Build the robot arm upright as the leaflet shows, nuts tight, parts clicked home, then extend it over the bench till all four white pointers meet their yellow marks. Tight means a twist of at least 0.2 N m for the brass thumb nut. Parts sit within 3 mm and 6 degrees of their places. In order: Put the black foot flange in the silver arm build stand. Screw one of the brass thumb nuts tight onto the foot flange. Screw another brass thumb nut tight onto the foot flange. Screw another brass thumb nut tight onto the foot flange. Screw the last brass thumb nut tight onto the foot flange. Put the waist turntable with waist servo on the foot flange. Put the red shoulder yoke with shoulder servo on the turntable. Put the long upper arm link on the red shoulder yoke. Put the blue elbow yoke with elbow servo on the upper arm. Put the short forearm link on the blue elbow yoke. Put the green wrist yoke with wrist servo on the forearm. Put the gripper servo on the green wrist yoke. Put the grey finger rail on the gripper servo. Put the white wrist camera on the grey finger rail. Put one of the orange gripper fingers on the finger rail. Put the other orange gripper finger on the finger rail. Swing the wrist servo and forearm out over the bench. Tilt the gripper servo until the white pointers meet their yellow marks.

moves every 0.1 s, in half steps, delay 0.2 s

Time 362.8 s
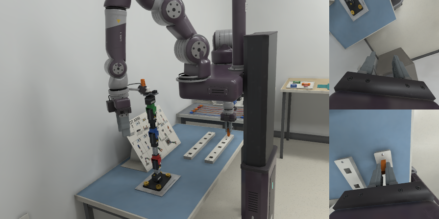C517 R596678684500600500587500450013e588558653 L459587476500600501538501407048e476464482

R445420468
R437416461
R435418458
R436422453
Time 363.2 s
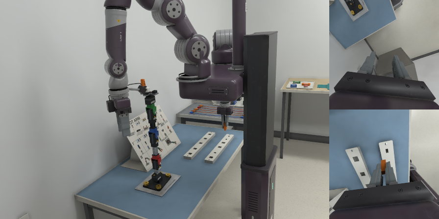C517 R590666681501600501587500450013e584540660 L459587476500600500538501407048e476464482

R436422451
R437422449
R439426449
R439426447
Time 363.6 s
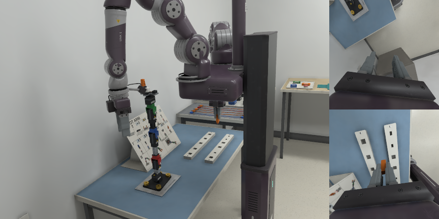C517 R574646671500600501587500450013e574520662 L459587476500600500538501407048e476464483

R440428444
R440428442
R442428440
R443428438
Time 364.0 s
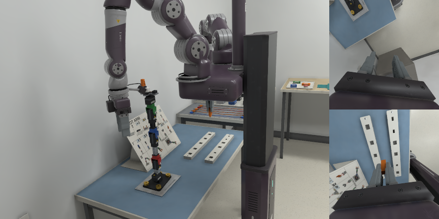C517 R561631660500600501587500450013e561504658 L459587476500600500538501407048e476464483

R443428438
R445430437
R444432433
R446432431
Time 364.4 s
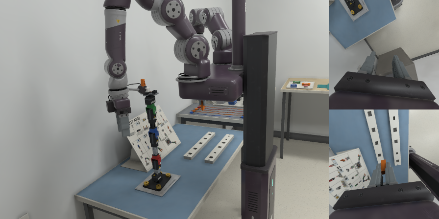C517 R548615648500600501587500450013e548489648 L459587476500600500538501407048e476464483

R448432431
R450434430498500500500
R450436432
R452438430
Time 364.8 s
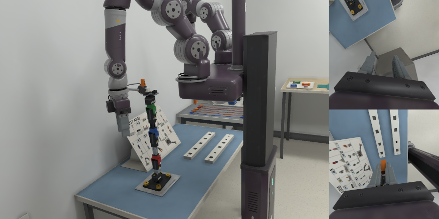C517 R536601633500600501587500450013e537474632 L459588476500600500538501407048e476464483

R451436428e507446401
R451438428e522452402 Le498498502
R449436424
R450438420
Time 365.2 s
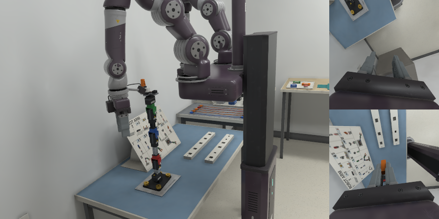C517 R525587618500600500587501450013e534461612 L458588476500600501538501407048e476464483

R452442420
R450444420498500500500
R450444420
R451448418
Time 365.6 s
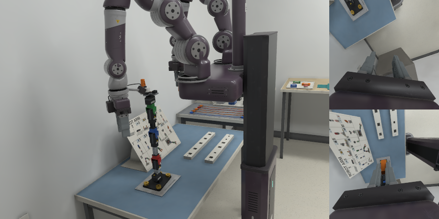C517 R514574601500600501587501450013e540453594 L459588476500600501538501407048e476464482

R449450416
R449452416
R449456414
R448460412
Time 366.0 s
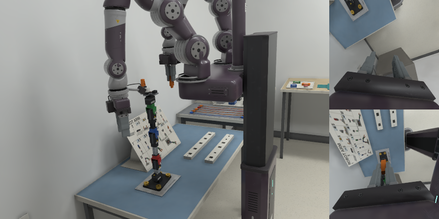C517 R503563584500600502587501450013e543449584 L459588476500600501538501407048e476464482

R446464413
R447472417
R448480422
R460488442
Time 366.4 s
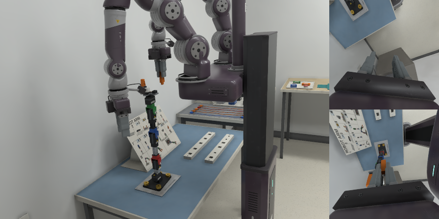C517 R492555565500600501587501450013e541450577 L459588476500600501538501407048e476464482

R475494464
R487496484
hold
hold
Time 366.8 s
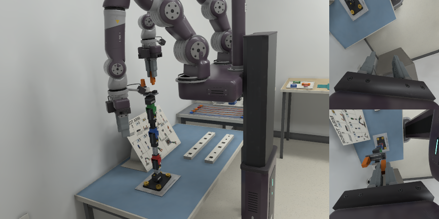C517 R483552552500600500587500450013e535453572 L458588476500600501538501407048e476463483

hold
hold
hold
R504500501
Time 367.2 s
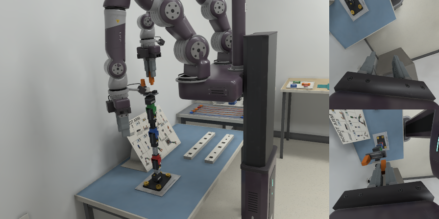C517 R482552552500600500587500450013e535454571 L459587476500600501538501407048e476463483

hold
R504498501
hold
hold
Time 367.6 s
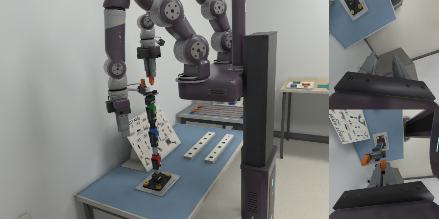C517 R482552552500600500587500450013e535454571 L458588476500600501538501407048e476463483

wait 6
R505498503
hold
hold
hold
hold
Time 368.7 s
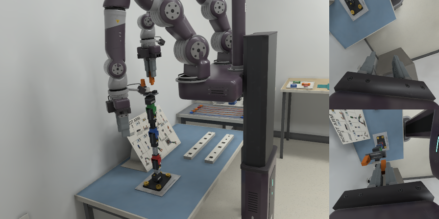C517 R483552552500600500587500450013e535453572 L459588476500600501538501407048e476463483

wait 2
R505502505
R508506509
R511512512
R511516514
R508516511
